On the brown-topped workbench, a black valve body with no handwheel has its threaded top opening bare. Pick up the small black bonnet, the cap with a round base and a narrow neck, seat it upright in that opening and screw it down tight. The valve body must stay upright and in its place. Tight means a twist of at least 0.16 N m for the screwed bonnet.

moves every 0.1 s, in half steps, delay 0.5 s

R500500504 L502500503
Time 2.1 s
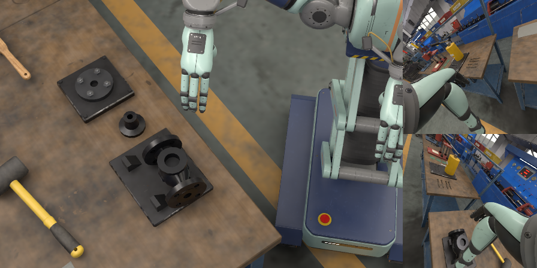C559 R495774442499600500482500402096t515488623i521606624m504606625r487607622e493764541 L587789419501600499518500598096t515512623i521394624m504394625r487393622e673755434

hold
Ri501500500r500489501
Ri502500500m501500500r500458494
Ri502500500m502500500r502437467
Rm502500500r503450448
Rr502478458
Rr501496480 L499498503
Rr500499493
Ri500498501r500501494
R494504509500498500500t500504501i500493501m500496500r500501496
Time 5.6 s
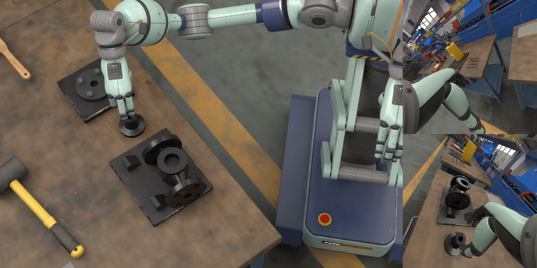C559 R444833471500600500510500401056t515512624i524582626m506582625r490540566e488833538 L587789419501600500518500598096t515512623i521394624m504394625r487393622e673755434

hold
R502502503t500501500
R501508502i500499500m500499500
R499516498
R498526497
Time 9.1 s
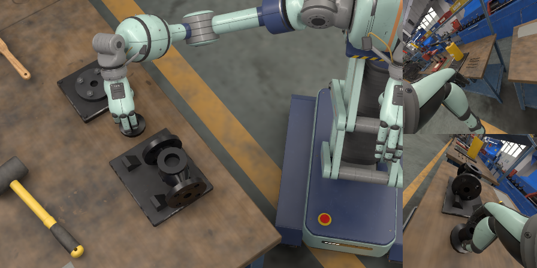C559 R443851469500600500515500401030t515523624i524568626m506567625r490541558e492841539 L587789419501600500518500598096t515512623i521394624m504394625r487393622e673755434

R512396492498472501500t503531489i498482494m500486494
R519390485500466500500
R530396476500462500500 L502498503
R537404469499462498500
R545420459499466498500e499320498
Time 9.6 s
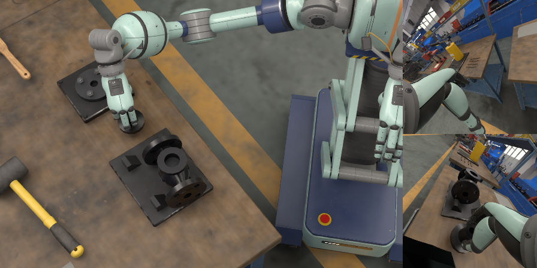C559 R443844469500600500521500402029t515523624i524568626m506567625r490542556e489836538 L587789419501600500518500598096t515512623i521394624m504394625r487393622e673755434

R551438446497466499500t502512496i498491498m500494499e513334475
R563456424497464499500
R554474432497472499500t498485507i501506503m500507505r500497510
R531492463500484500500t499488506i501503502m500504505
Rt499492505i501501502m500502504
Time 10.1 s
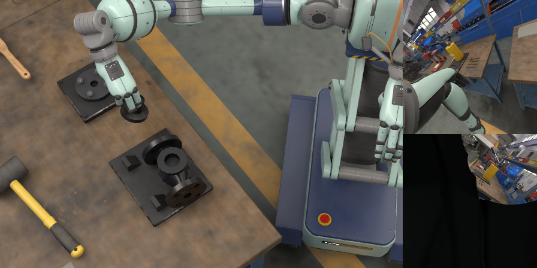C559 R449817463500600501550500414000t516544618i523556622m506556620r490543556e483807534 L587789418501600500518500598096t515512623i521394624m504394625r487393622e673755434

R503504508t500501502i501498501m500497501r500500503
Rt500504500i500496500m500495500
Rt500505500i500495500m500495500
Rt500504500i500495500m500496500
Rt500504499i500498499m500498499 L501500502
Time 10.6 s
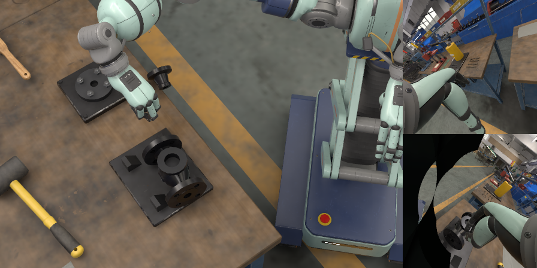C559 R460806447499600500571501429005t515539623i523558625m506558624r490540563e486780528 L588789418501600500518500598096t515512623i521394624m504394625r487393622e673755434

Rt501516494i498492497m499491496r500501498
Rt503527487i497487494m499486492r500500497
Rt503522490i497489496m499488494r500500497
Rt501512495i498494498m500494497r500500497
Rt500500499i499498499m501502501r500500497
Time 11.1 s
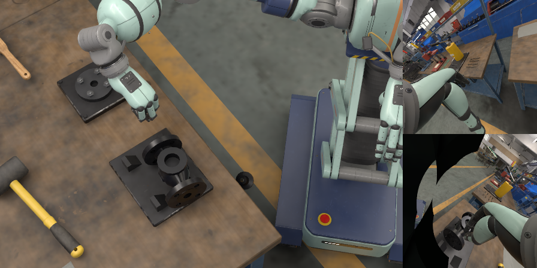C559 R460807447500600500571500429000t515541624i524553626m506552626r490540566e486780527 L588789418501600500518500598096t515512623i521394624m504394625r487393622e673755434

Rt499497500i500498499m502504501r500500497
R503498512t499497500i500499499m501504501
R507496529502500499500t499490502i500506501m500511503r500500501
R511498550t498478502i500517501m500519503r500500504
R516498576503502498500t499477501i502521501m500522502r500500506
